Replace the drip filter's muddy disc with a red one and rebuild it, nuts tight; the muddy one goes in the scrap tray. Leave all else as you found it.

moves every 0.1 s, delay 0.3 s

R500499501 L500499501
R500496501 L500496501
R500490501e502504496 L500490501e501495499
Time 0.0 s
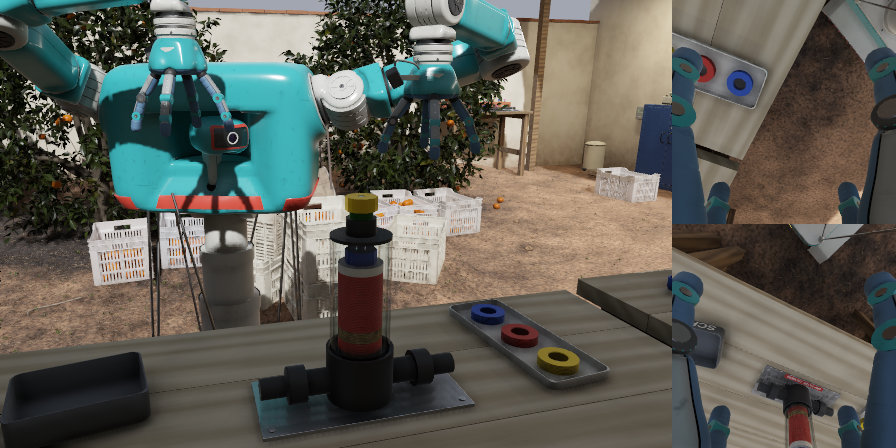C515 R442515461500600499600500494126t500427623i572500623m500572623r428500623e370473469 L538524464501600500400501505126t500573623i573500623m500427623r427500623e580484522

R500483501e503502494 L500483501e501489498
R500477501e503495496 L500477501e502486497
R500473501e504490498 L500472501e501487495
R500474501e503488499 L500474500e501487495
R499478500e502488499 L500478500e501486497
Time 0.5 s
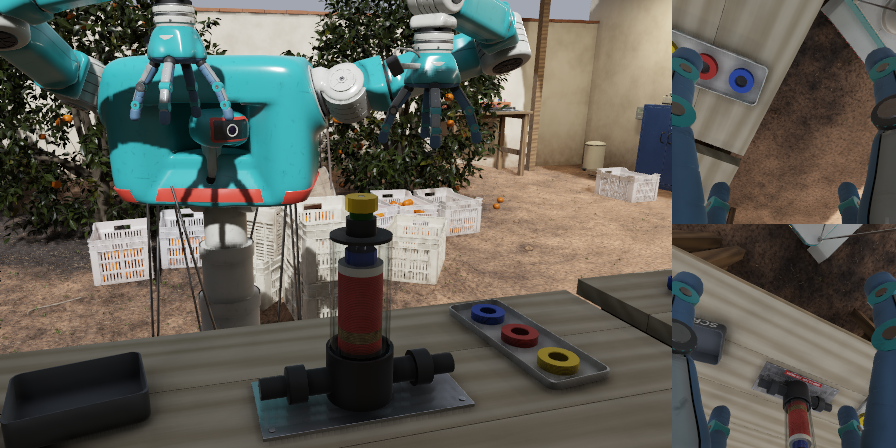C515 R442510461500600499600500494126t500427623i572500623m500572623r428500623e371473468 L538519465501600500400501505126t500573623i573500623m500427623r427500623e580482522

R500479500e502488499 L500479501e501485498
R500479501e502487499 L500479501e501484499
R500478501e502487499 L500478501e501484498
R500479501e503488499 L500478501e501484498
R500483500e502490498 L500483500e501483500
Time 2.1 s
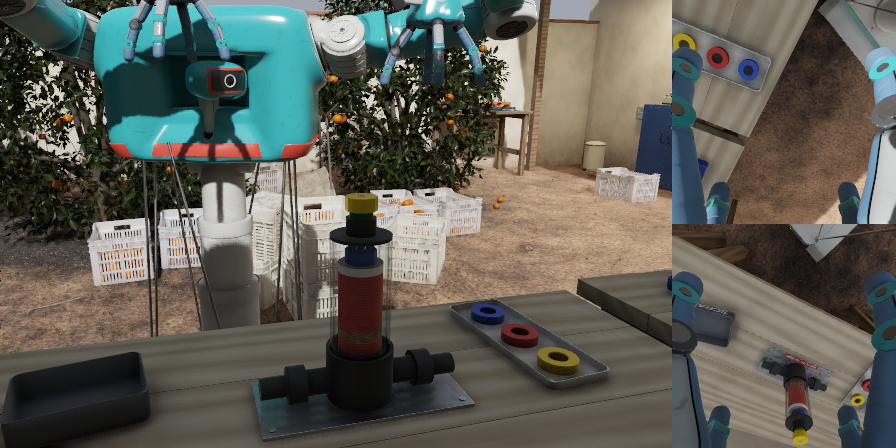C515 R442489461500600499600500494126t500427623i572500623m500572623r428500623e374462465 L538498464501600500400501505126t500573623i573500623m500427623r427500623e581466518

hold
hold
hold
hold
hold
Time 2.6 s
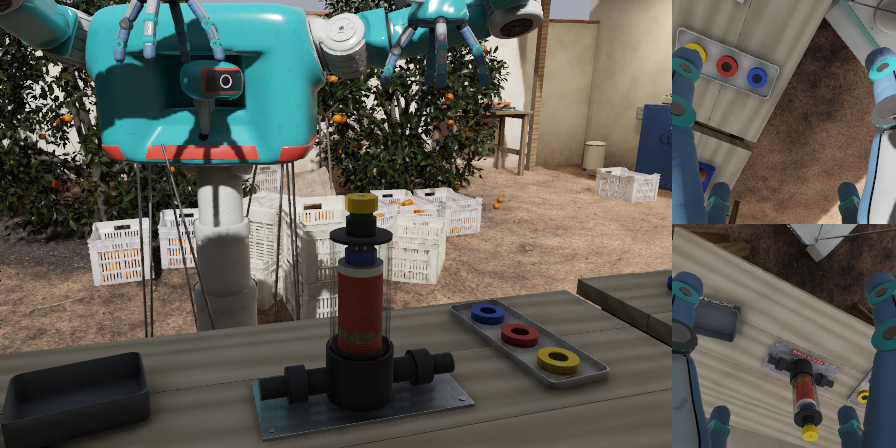C515 R441489454500600500600500494126t500427623i572500623m500572623r428500623e373462459 L538498457501600500400501505126t500573623i573500623m500427623r427500623e581466512

hold
hold
hold
R496499500 L496500491t500498500i498500500m500502500r502500500e498508486
R491499502e488496500 L490500482500501501500t500490500i490500500m500510500r510500500e495514473
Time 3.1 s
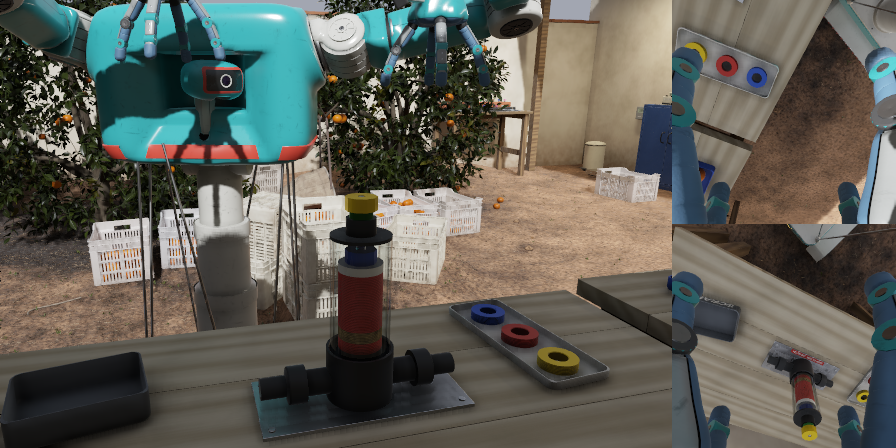C515 R441489454500600499600500494126t500427623i572500623m500572623r428500623e373462459 L538498457501600500400501505126t500573623i573500623m500427623r427500623e581466511

R484499501e480491501 L483503471500504501500t500488500i488500500m500512500r512500500e490514462
R477498501501500500500e473488503 L478508462500505500500t500489500i489500500m500511500r511500500e486510457
R472498502e467485505 L475512456500507500500t500492500i489500500m500511500r511500500e480504456
R468499504e463483508 L474514454500509500500t500494500i496500500m500504500r504500500e477498459
R466498504e462482511 L474515454499510500500t500495500i496500500m500504500r504500500e475501460
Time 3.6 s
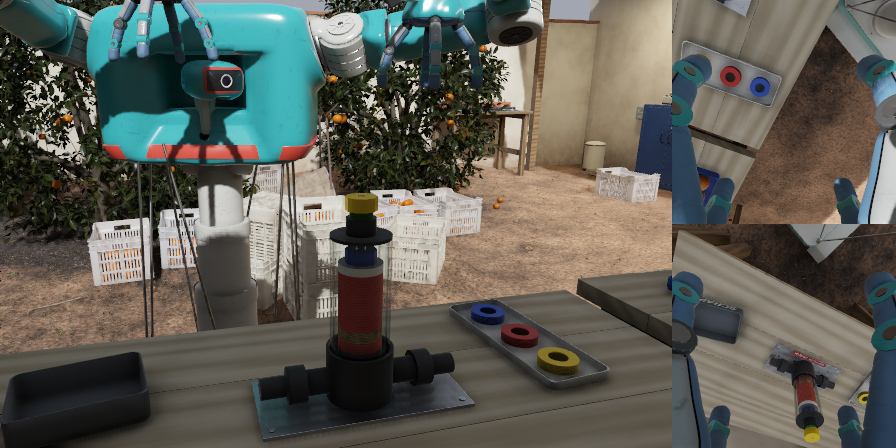C515 R438489454500600499600500494126t500427623i572500623m500572623r428500623e368460459 L534499449500600500400500508116t500565624i565500624m500436624r435500624e578470501

R465498504e463488511 L474515453499510500500i501500500m500499500r499500500e471509460
R466499503e466497510 L474515453499509500500t500496501i484500500m500516500r516500500
R467500503 L474516453499509500500t500502500i498500500m500502500r502500500
R470499503 L477516458499507500500t500498500i495500500m500505500r505500500
R475498503 L481515465499505500500t500480497i476500496m500524496r524500496
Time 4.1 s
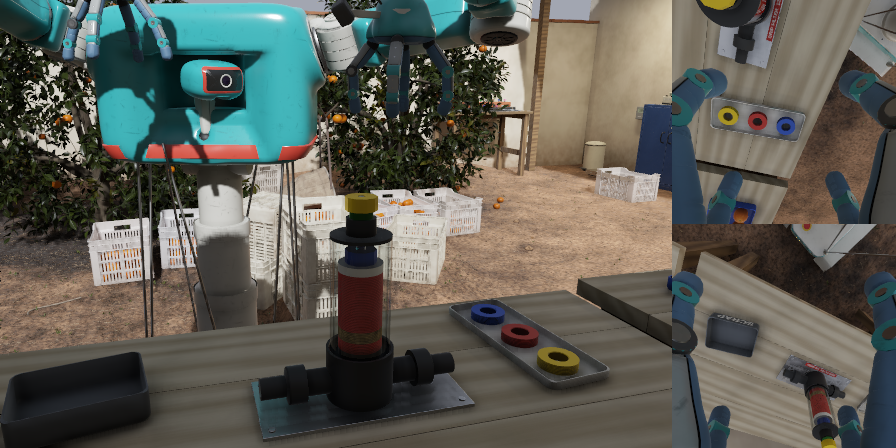C515 R420489455500600500600500494126t500427623i572500623m500572623r428500623e349452464 L520507424500600501403500524097t500554624i556500623m500444623r444500623e565473477

R483498503 L487514476499504501500t500498499i502500499m500498499r498500499
R490498502 L493513486
R495498501 L497507494499501500500
Lt500505500i508500500m500492500r492500500
hold
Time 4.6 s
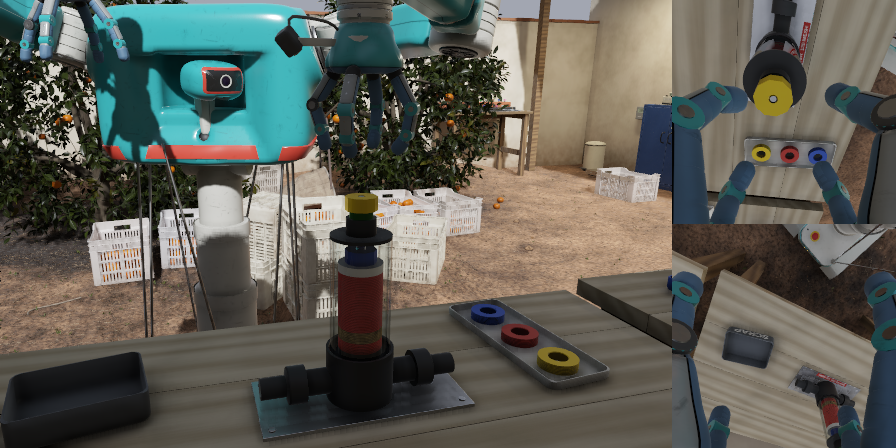C515 R405489456500600500600500494126t500427623i572500623m500572623r428500623e335453468 L508516402500600501407500536067t500542623i538500623m500462623r462500623e547478461

hold
hold
hold
R500498502 L500498502
L500497502
L501497502
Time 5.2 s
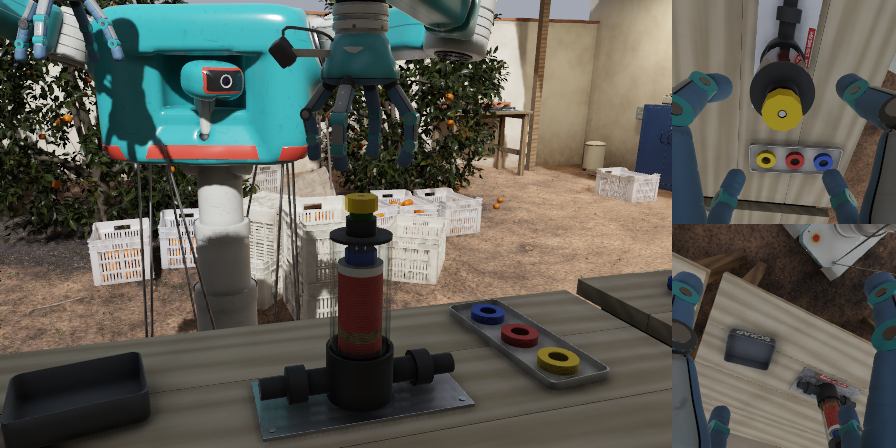C515 R404489456500600501600500494126t500427623i572500623m500572623r428500623e334453469 L508519401500600500407500537092t500553623i552500623m500448623r448500623e546479461

R500498501
hold
hold
L501509501500513500500t500490500i492500500m500508500r508500500
L501520501500527500500t500486500i488500500m500512500r512500500
L502525501500532500500i488500500m500512500r512500500
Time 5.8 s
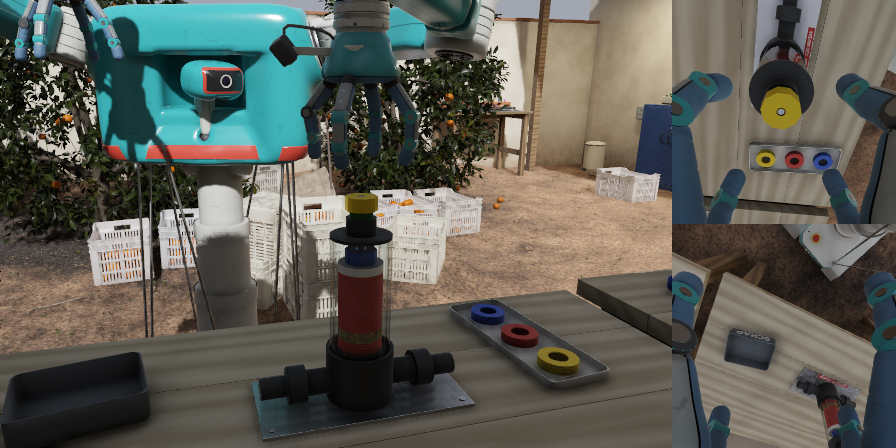C515 R404489456500600501600500494126t500427623i572500623m500572623r428500623e334453469 L508518401500600500407500536092t500553623i552500623m500448623r448500623e546479461

L502523500499531501500t500492500i488500500m500512500r512500500
L501517501499523501500t500489500i488500500m500512500r512500500
L501510501500515500500t500489500i488500500m500512500r512500500
L501504501500507500500t500488500i488500500m500512500r512500500
L500500501500502500500t500488500i488500500m500512500r512500500
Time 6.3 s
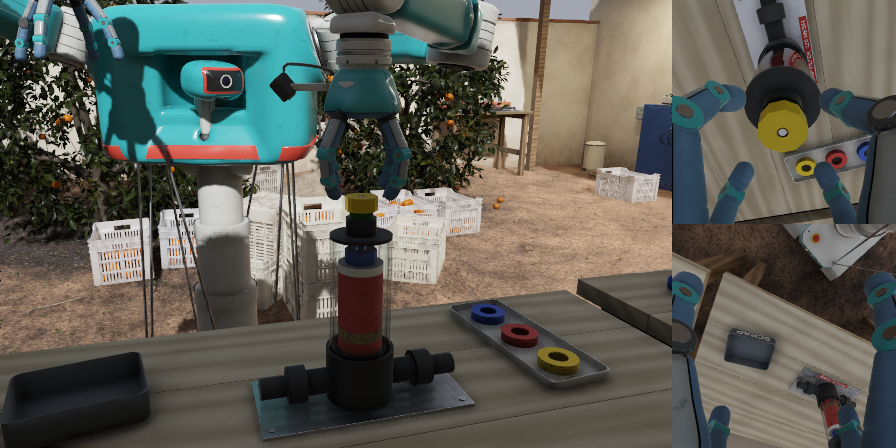C515 R404489456500600501600500494126t500427623i572500623m500572623r428500623e334453469 L508528401500600500431500573066t500539623i541500623m500459623r459500623e547483462

Lt500489500i488500500m500512500r512500500
Lt500491497i486500495m500514495r514500495
Lt500480489i471500483m500529483r529500483
Lt500470478i460500467m500542466r539500468
Lt500469477i459500465m500542464r540500466
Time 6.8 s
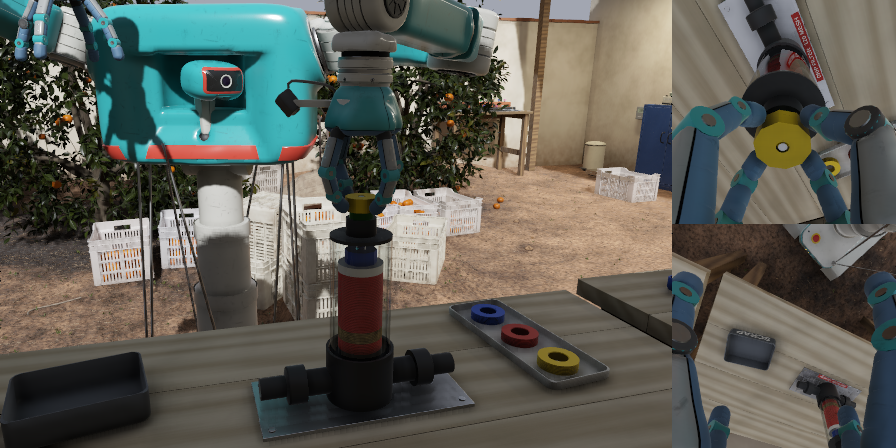C515 R404489456500600501600500494126t500427623i572500623m500572623r428500623e334453469 L509532401500600500442500582034t500523624i524500624m500475624r476500624e548485462

Lt500469477i459500465
Lm500542465
hold
L500497501500494500500
L499497501500483500500
L499496501500469500500
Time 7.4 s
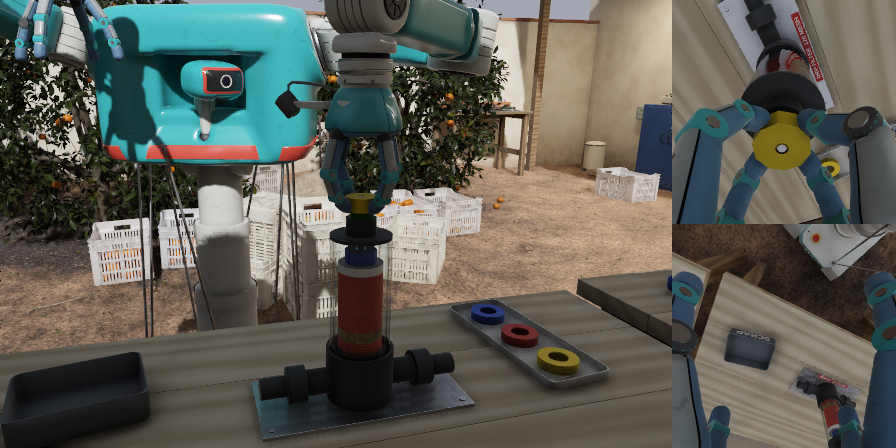C515 R404489456500600501600500494126t500427623i572500623m500572623r428500623e334453469 L509532401500600500442500582030t500521622i522500622m500478622r480500622e548485462

L499496501500456500500
L499496501501448500500
L499496501501446500500
L499496501501445500500
L499496501501445500500
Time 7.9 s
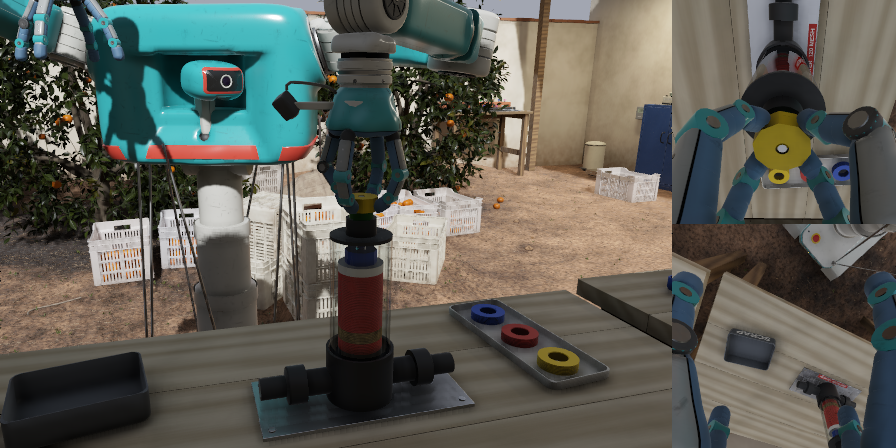C515 R404489456500600501600500494126t500427623i572500623m500572623r428500623e334453469 L509532401500600500408500540030t500521622i522500622m500478622r480500622e548485462

L499496501501445500500
L499496501501445500500
L499496501501445500500
L499496501500445500500
L500496501500446500500
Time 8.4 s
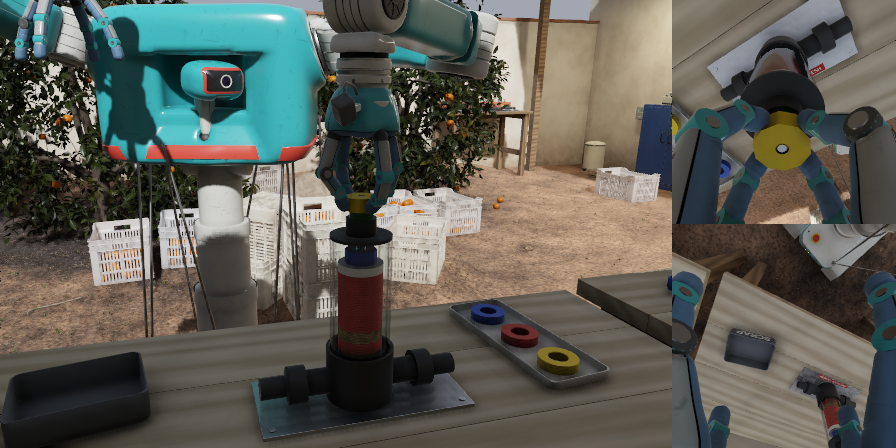C515 R404489456500600501600500494126t500427623i572500623m500572623r428500623e334453469 L508532401500600500420500441030t500521622i522500622m500478622r480500622e547486462

L500496501501445500500
L500496501501445500500
L500496501501445500500e498506500
L500496501501445500500e498506500
L500496501500445500500
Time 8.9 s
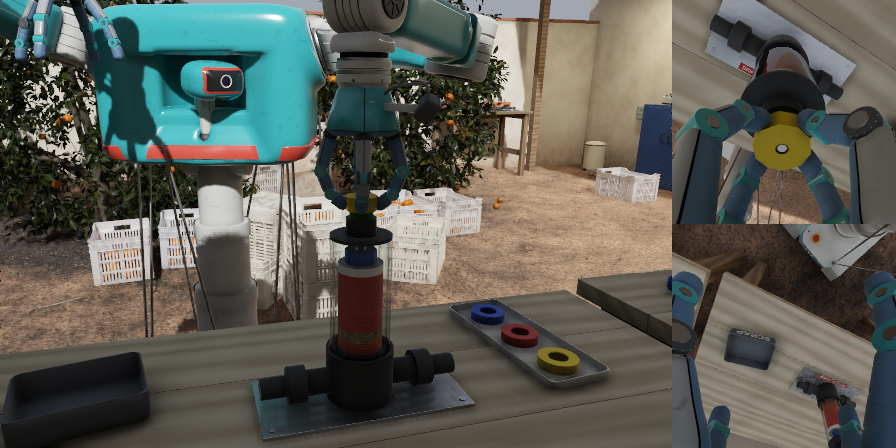C515 R404489456500600501600500494126t500427623i572500623m500572623r428500623e334453469 L509532400500600500510500401030t500521622i522500622m500478622r480500622e547487462

L500496501500445500500
L500496501501446501500
L500496501501446501500t500470478m501542464r539500468
L500496501500445500500
L500496501500445500500
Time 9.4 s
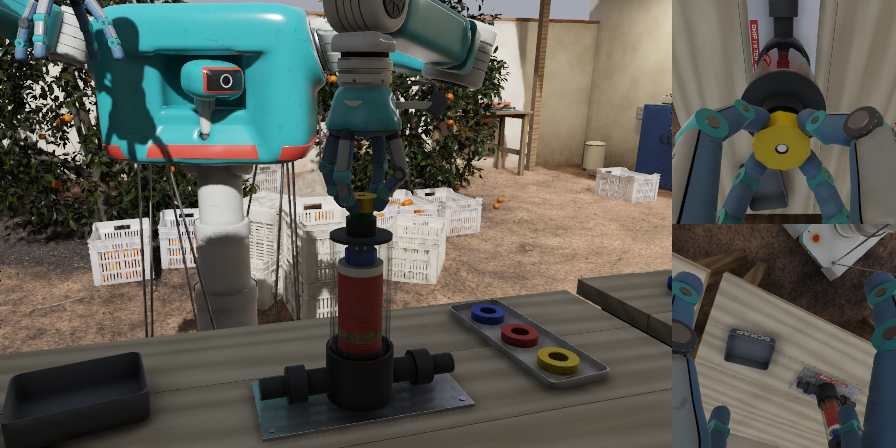C515 R404489456500600501600500494126t500427623i572500623m500572623r428500623e334453469 L509532400500600500591500459030t500521622i522500622m500478622r480500622e546489461

L500496501500445500500
L500496501500458500500
L499496501500480500500
hold
hold
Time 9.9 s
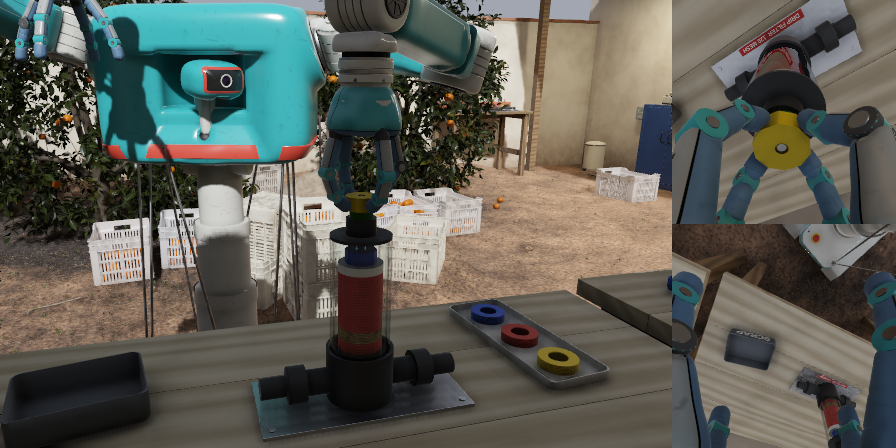C515 R404489456500600501600500494126t500427623i572500623m500572623r428500623e334453469 L509532401500600500583500556030t500521622i522500622m500478622r480500622e546491462

L499496501500502500500t500476485i466500476m501535475r532500478
L499496501500505500500t500491496i486500494m500514494r512500495
L499496502500509500500t500501500i501500500m500499500r499500500
L499496502499515501500t500502500i502500500m500498500r498500500
L499497502499532501500t500503500i503500500m500497500r498500500
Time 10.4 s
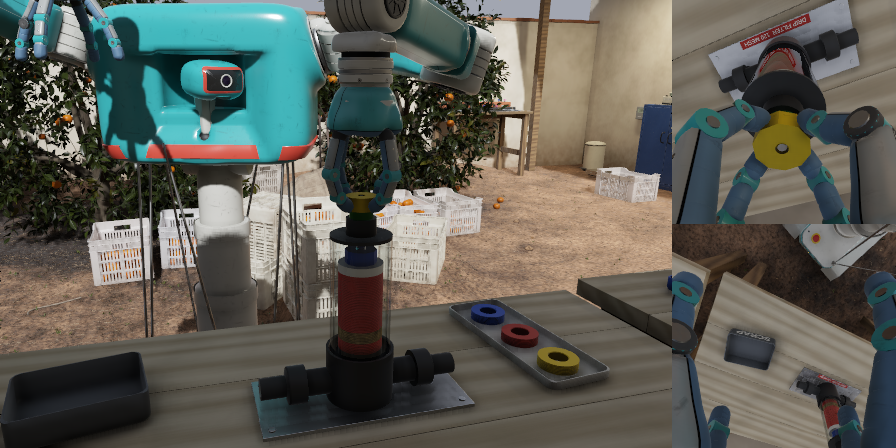C515 R404489456500600501600500494126t500427623i572500623m500572623r428500623e334453469 L509532401500600501578499563030t500521622i522500622m500478622r480500622e546491462

L499498502499548500500t500503500i503500500m500497500r497500500
L500499501500554499500t500502500m500497500
L500499501500555500500t500501500r499500499
L500499501499555500500t500501500i502500500m500498500r498500500
L500499501499555500500t500502500i502500500m500498500r497500500
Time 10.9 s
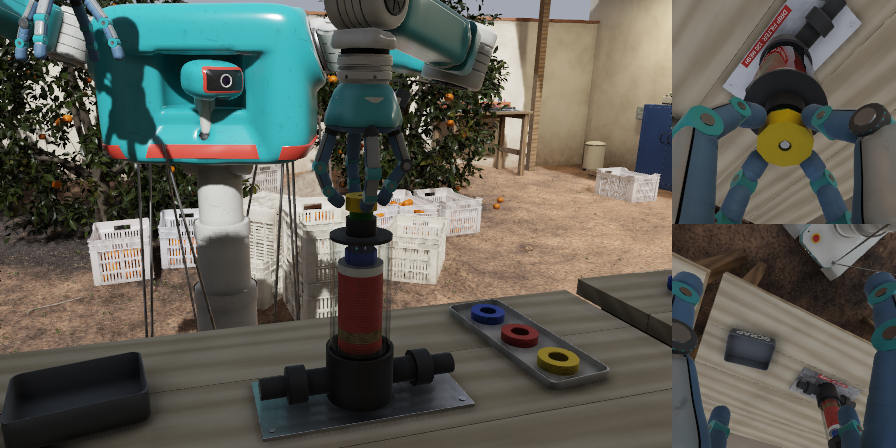C515 R404489456500600501600500494126t500427623i572500623m500572623r428500623e334453469 L508531401500600500600500510038t500526622i526500623m500474623r475500623e547490462

L500499501499556500500i502500500r497500501
L501499501499555500500t500502501r497500501
L501498501499555500500
L500498501499555500500i501500500m500499500
L500499501499556500500t500501500
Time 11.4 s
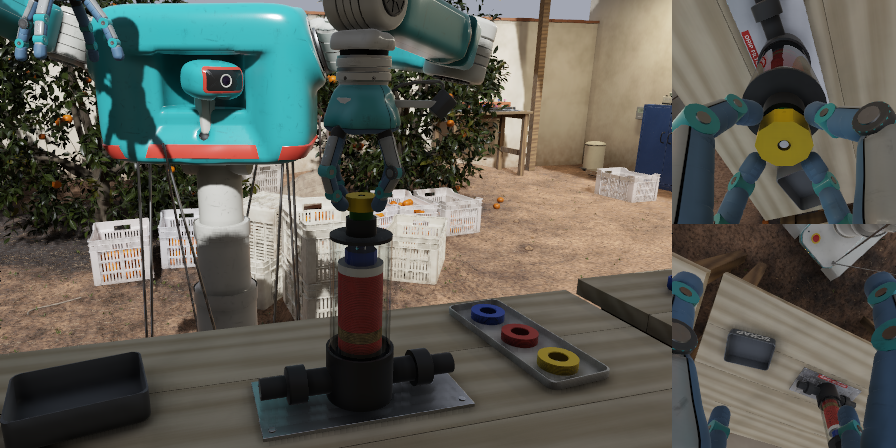C515 R404489456500600501600500494126t500427623i572500623m500572623r428500623e334453469 L508531401500600500557500418043t500528622i528500623m500471623r472500623e547488462

L500499501499555500500
L500498501500555500500
L500498501500556500500
L500499501499556500500
L500499501499555500500
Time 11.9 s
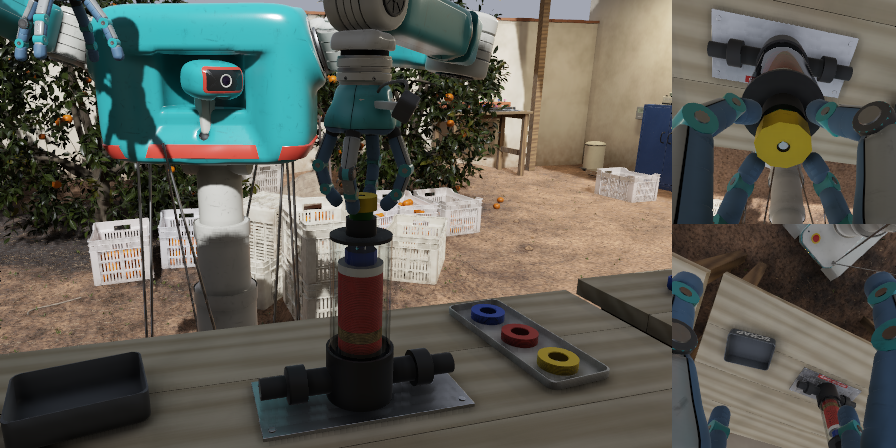C515 R404489456500600501600500494126t500427623i572500623m500572623r428500623e334453469 L509531401500600500467500406045t500529623i529500623m500471623r471500623e547486462

L500498501499556501500
L500498501499555501500
L500498501499556500500
L500498501499556500500
L500498501499555500500
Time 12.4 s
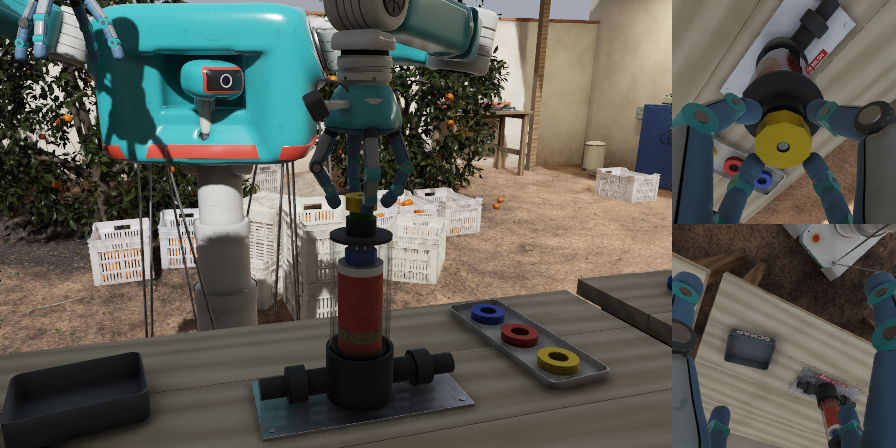C515 R404489456500600501600500494126t500427623i572500623m500572623r428500623e334453469 L509531401500600500402500483046t500530623i529500623m500470623r471500623e547485462

L500499501499555500500
L500499501500555500500
L500499501500555500500
L500499501499555500500
L500498501499552500500
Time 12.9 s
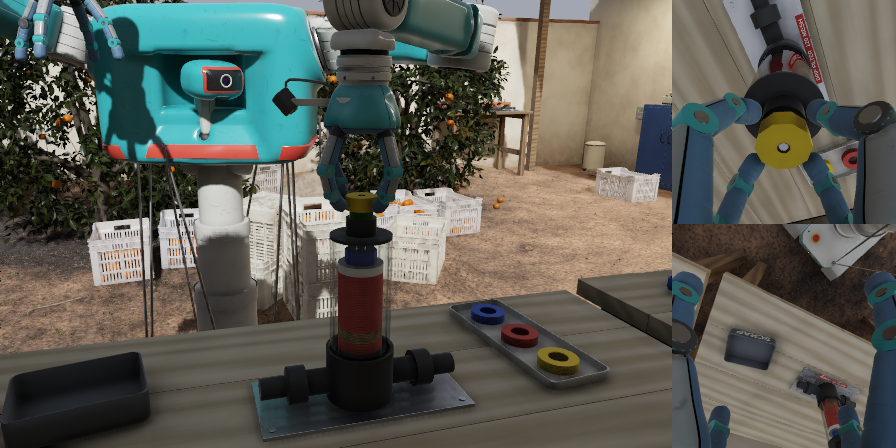C515 R404489456500600501600500494126t500427623i572500623m500572623r428500623e334453469 L508531401500600500445500584046t500530623i529500623m500470623r471500623e547484462

L500498501499532500500
L500498501500511500500
hold
hold
L500499501500498500500t500496500i497500500m500504500r504500500
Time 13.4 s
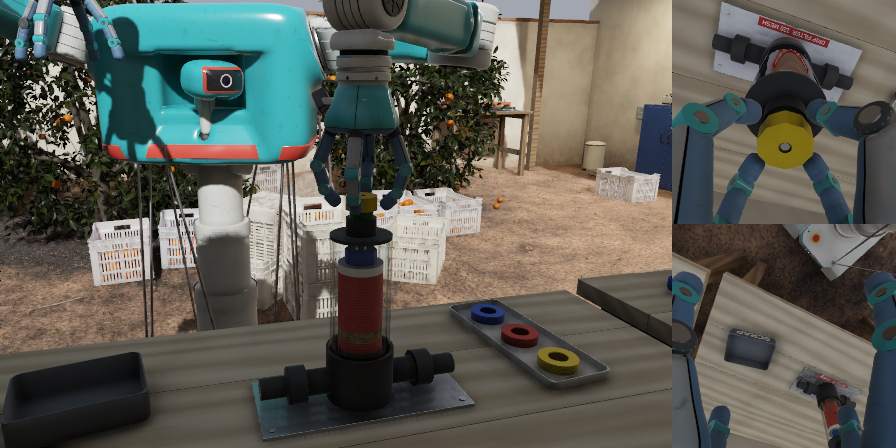C515 R404489456500600501600500494126t500427623i572500623m500572623r428500623e334453469 L508531401500600500522500598046t500530623i529500623m500470623r471500623e547483462

L501499502500496500500t500490500i491500500m500510500r505500500
L501498502500492500500t500495500i493500500r505500500
L500498501500486500500t500495500i496500500m500505500r505500500
L500498501500470500500t500497500i498500500m500499500r505500500
L500499501500454500500t500493498i491500497m500511496r510500497
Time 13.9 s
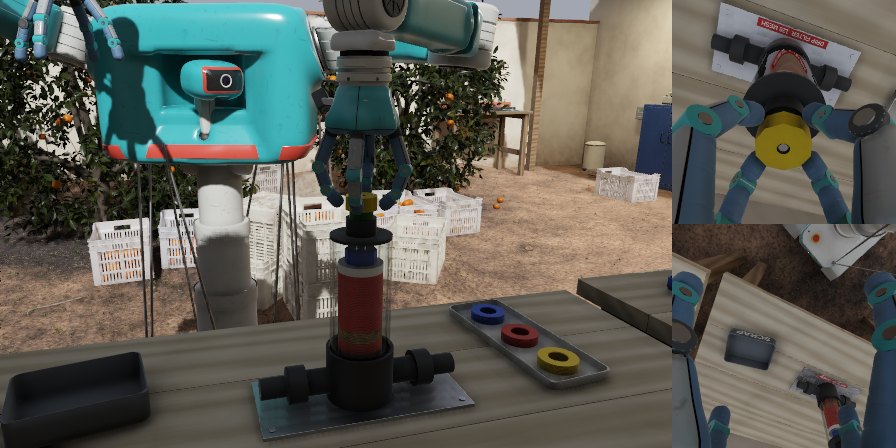C515 R404489456500600501600500494126t500427623i572500623m500572623r428500623e334453469 L509531401500600500519500598036t500524623i525500623m500475623r474500623e547483462

L500499501500446500500t500481490i473500485m500529484r527500485e499505499
L500498501501444500500t500472481i461500471m500542469r538500472
L500498501501444500500t500474482i463500473m500539471r535500474
L500498501500444500500t500476484i465500476m500537474r533500477
L501497501500444500500t500476485m500536476
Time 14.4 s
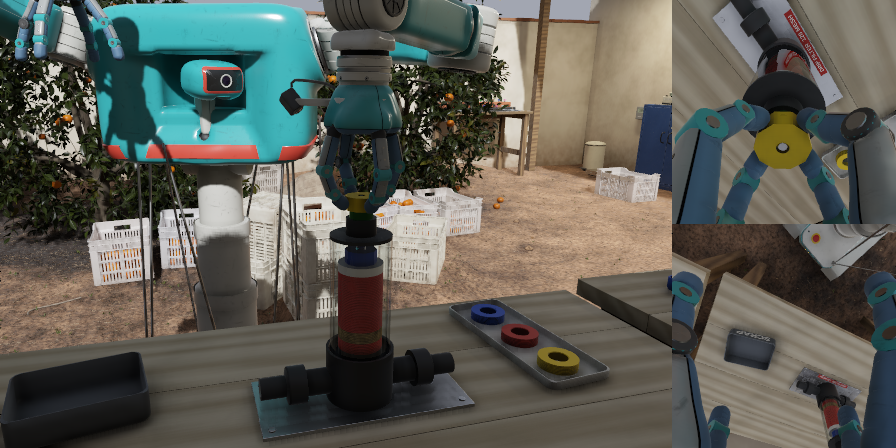C515 R404489456500600501600500494126t500427623i572500623m500572623r428500623e334453469 L509532401500600500448500585030t500521623i522500622m500477623r478500623e547484462

L501497501501444500500t500474484i463500474m500539472r535500475
L501497502501444500500t500473482i462500471m500540469r537500472
L501497502501444500500t500472482
L501497502501444500500
L501497502501444500500
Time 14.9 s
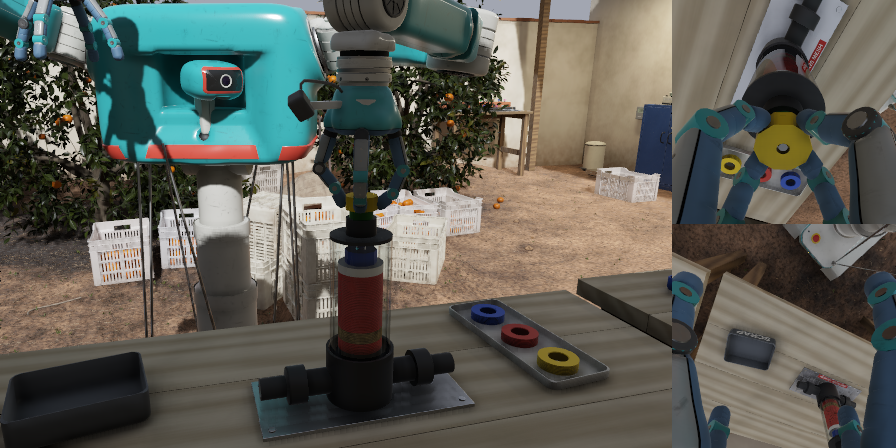C515 R404489456500600501600500494126t500427623i572500623m500572623r428500623e334453469 L508532401500600500400500506029t500520622i521500622m500478623r479500622e547485462

L501497502501444500500
L500497502501444500500
L500497503501444500500e499506500
L500497503500444500500
L500497503501444500500
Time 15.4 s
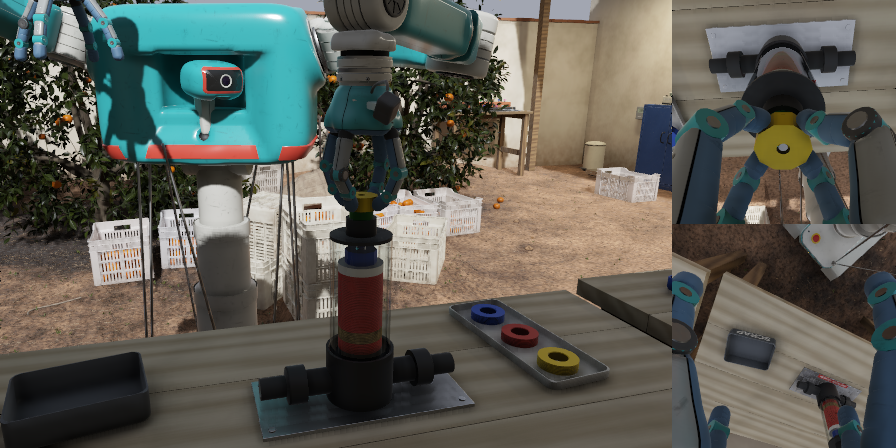C515 R404489456500600501600500494126t500427623i572500623m500572623r428500623e334453469 L509532400500600500455500411029t500520622i521500622m500478623r479500622e547486462

L500497503501444500500
L500497502501445500500
L499497502501445500500
L499497502500445500500
L499497502500445500500
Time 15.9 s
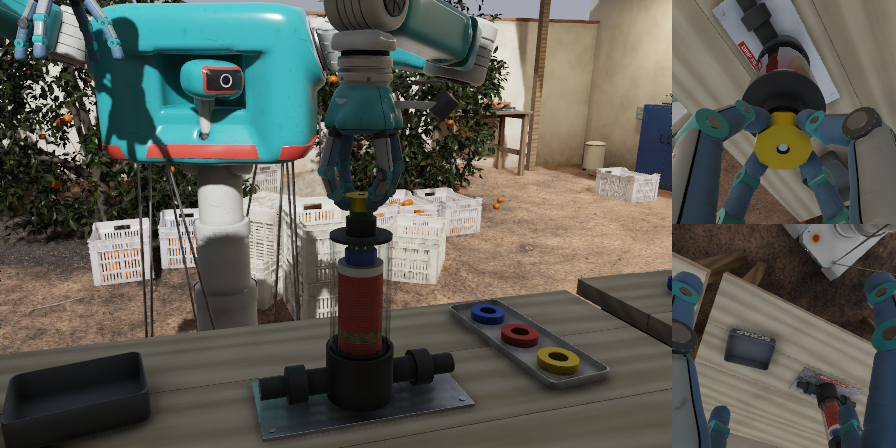C515 R404489456500600501600500494126t500427623i572500623m500572623r428500623e334453469 L509532400500600500557500418029t500520622i521500622m500478623r479500622e547488462

L499497502501444501500
L499497502501444501500
L499497502500444500500
L499497501500448500500
L499497501500468500500t500473482i462499471m501540469r537499473
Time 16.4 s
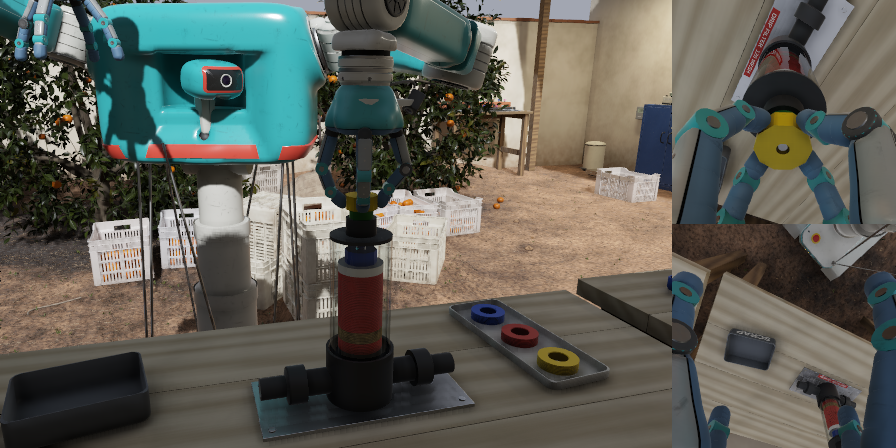C515 R404489456500600501600500494126t500427623i572500623m500572623r428500623e334453469 L509531401500600500600500508029t500520622i521500622m500478623r479500622e546489462

L499497501500488500500i462499471m501540469r537499473
Li462499471m501540469r537499473
Li462499471m501540469r537499472
Lt500478487i469499480m501533479r530499481
L500497501500503500500t500492496i488500495m501513495r512500495
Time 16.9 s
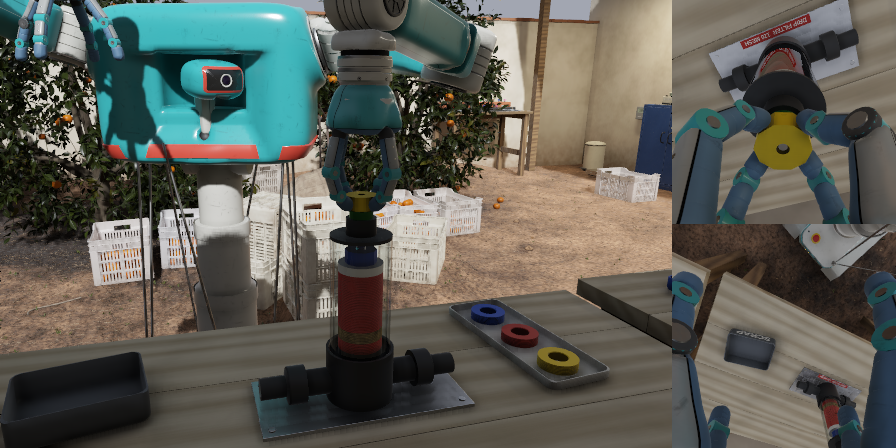C515 R404489456500600501600500494126t500427623i572500623m500572623r428500623e334453469 L509531401500600500577500564029t500520622i521500622m500478623r479500622e546490462

L500497501500505500500t500501500i501500500m500499500r499500500
L500497501500509500500t500502500i502500500m500498500r498500500
L500497501500515501500t500503500i503500500m500497500r497500500
L500498501499531500500t500503500i503500500m500497500r497500500
L500499501499547500500t500503500m500497500
L500499501499554500500t500502500
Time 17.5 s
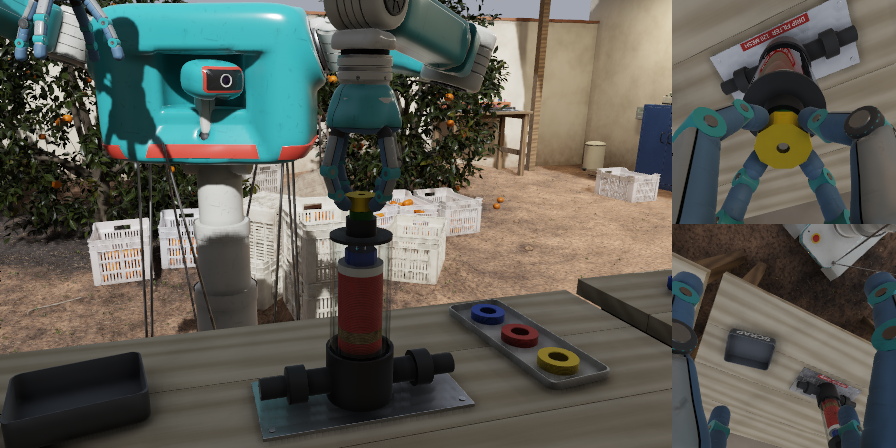C515 R404489456500600501600500494126t500427623i572500623m500572623r428500623e334453469 L509531401500600500581500558034t500523622i523500623m500476623r477500623e546490462

L500498501499555500500t500502500i502500500m500498500r498500500
L500498501499556500500t500502500r498500500
L500499501499556500500t500502501i502500500
L500499501499556500500
L500499501499555500500
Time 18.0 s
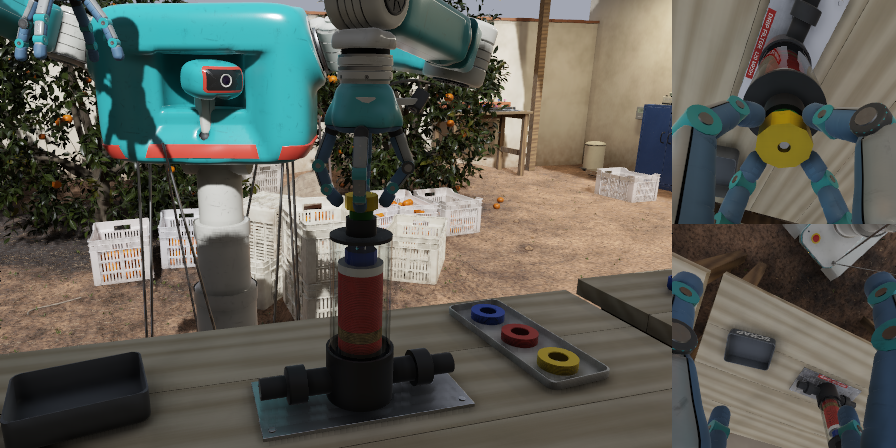C515 R404489456500600501600500494126t500427623i572500623m500572623r428500623e334453469 L509531401500600500598500479040t500526622i526500623m500473623r474500623e547488462

L500498501499555500500r499500500
L500498501499556500500
L500498501499556500500
L500499501499556500500
L500499501499556500500
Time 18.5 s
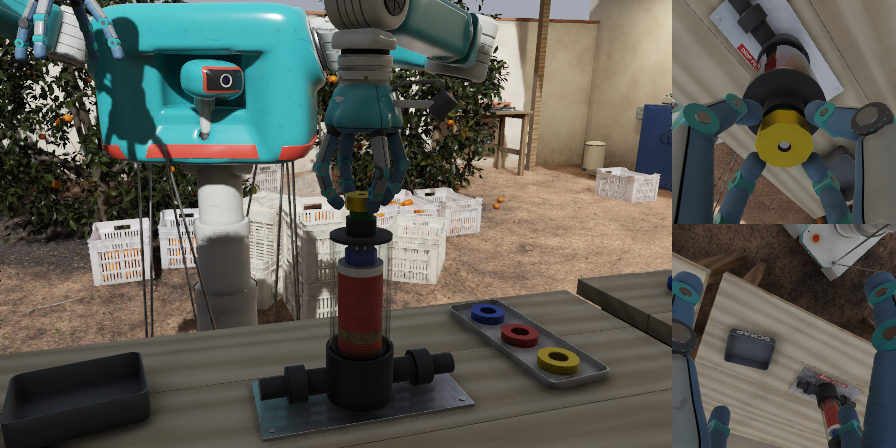C515 R404489456500600501600500494126t500427623i572500623m500572623r428500623e334453469 L509531401500600500529500404043t500528623i528500623m500472623r472500623e547487462

L500499501499556500500
L500498501499555500500
L500498501499556500500
L500498501499555500500
L500498501499556500500
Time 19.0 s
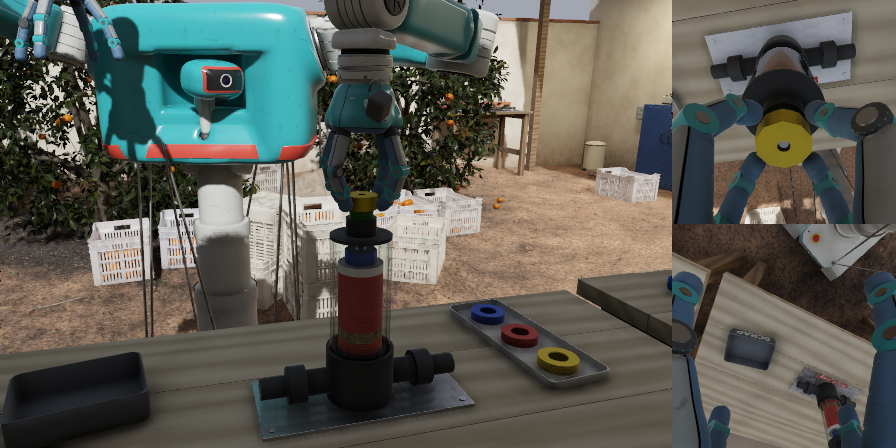C515 R404489456500600501600500494126t500427623i572500623m500572623r428500623e334453469 L509531401500600500430500428043t500528623i528500623m500472623r471500623e547485462

L500499501500556500500
L500499501500555500500
L500498501499555500500
L500498501499556500500
L500499502499556500500
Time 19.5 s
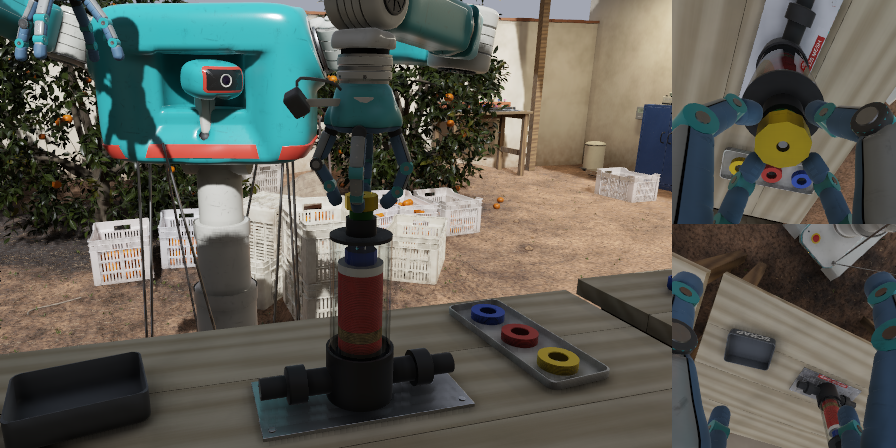C515 R404489456500600501600500494126t500427623i572500623m500572623r428500623e334453469 L509531401500600500403500526043t500528623i528500623m500472623r471500623e547484462

L500499501499555500500
L501499501499555500500
L500498501499552500500
L500498501500532500500
L500498501500512500500
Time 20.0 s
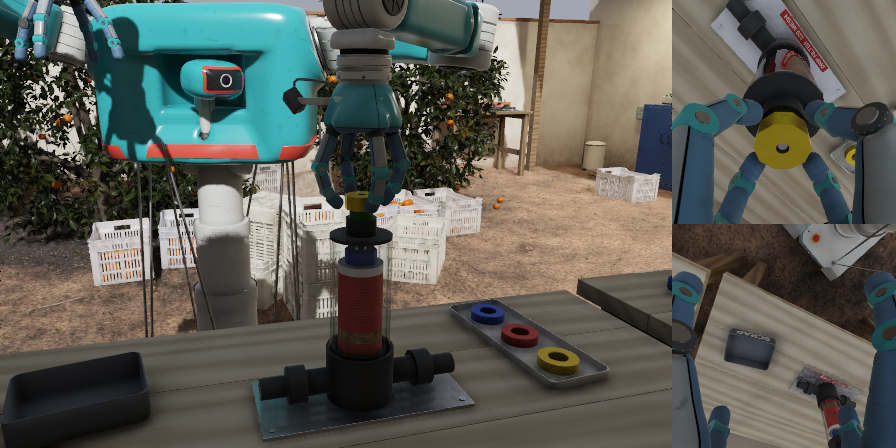C515 R404489456500600501600500494126t500427623i572500623m500572623r428500623e334453469 L509531401500600500465500594043t500528623i528500623m500472623r471500623e548483462

L500498501500502500500
hold
Lt500495500i497500500m500504500r504500500
L499499501500498500500i496500500m500505500
L499499500500495500500t500495500m500505500r504500500
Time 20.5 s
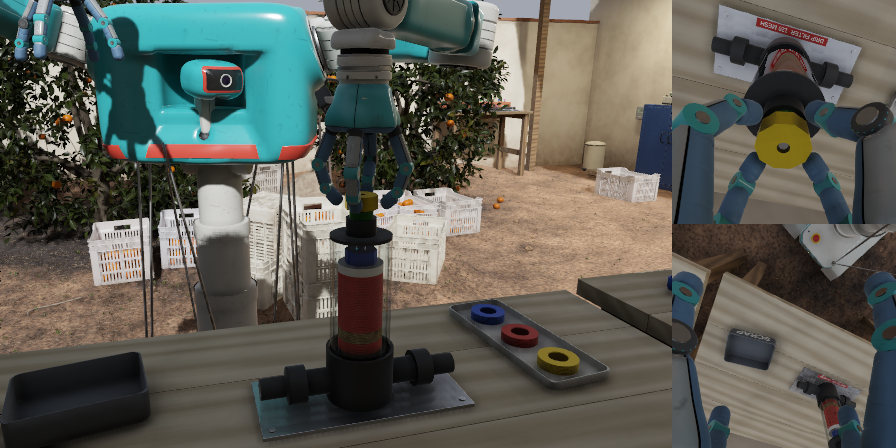C515 R404489456500600501600500494126t500427623i572500623m500572623r428500623e334453469 L509531401500600500525500597043t500528623i528500623m500472623r471500623e548483462

L500499500500492500500t500495500i496500500m500505500r504500500
L500498501500487500500t500499500i496500501m500505500r504500501
L500498501500470500500m500501499r504500500
L500499501500453500500t500497499i499500500m500503499r501500500e500505500
L500499501501446500500t500484493i483500491m500520490r518500491
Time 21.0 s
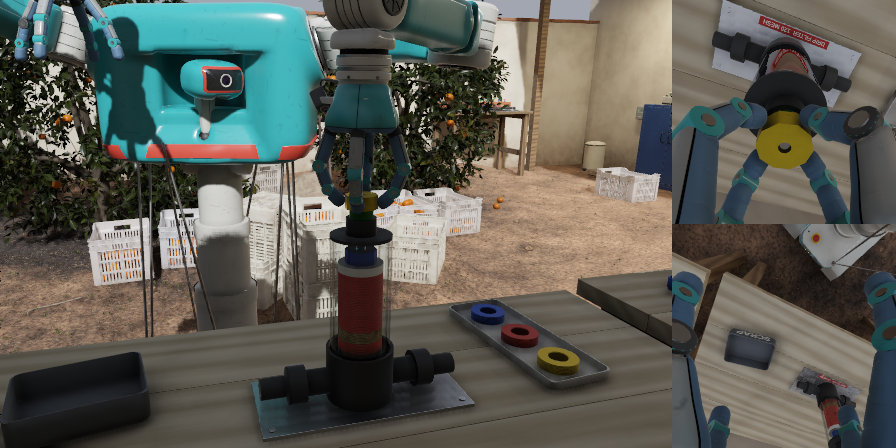C515 R404489456500600501600500494126t500427623i572500623m500572623r428500623e334453469 L509531401500600500515500599034t500523624i524500623m500476624r475500623e547483462

L500498502501445500500t500475486i469500480m500533480r532500480
L500498501500444500500t500479489i473500484m500529483r529500483
L500497501500444500500t500481490i475500486m500528485r527500485
L500497502501444500500t500480489i474500484m500529483r528500483
L500497502501443500500t500479489i473500484m500530483r529500483
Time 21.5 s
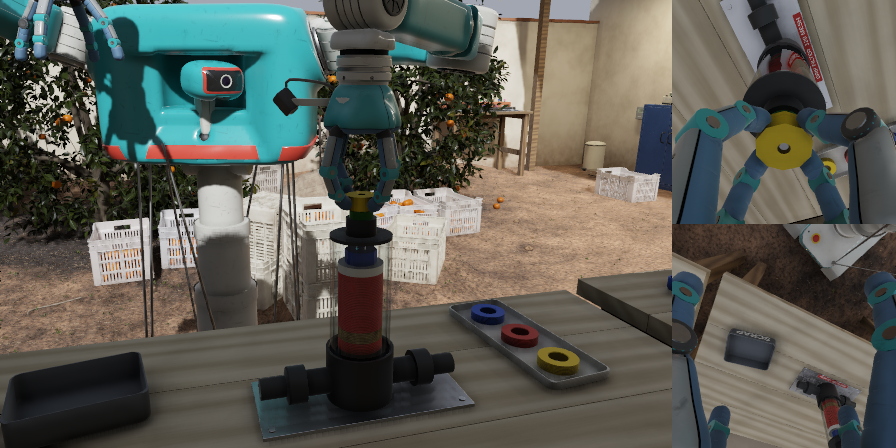C515 R404489456500600501600500494126t500427623i572500623m500572623r428500623e334453469 L509531401500600500431500573030t500521623i521500622m500478623r478500623e547484462

L500497502500444500500t500477487i470500481m500533480r532500480
L500497502500444500500t500475485i467500478m500536476r535500477
L500497502501445500500r535500476
L500497502501444500500r534500477
L500497502501444500500m500535477
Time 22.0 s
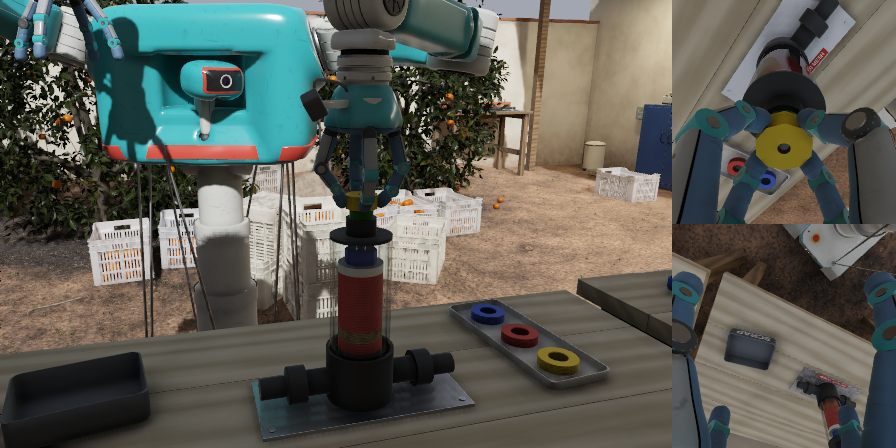C515 R404489456500600501600500494126t500427623i572500623m500572623r428500623e334453469 L509531400500600500403500475029t500521623i521500622m500478622r478500622e547485462

L500497502501444500500e499505500
L499497502501444500500
L499497502500444500500
L499497502500444500500
L499497502501444500500
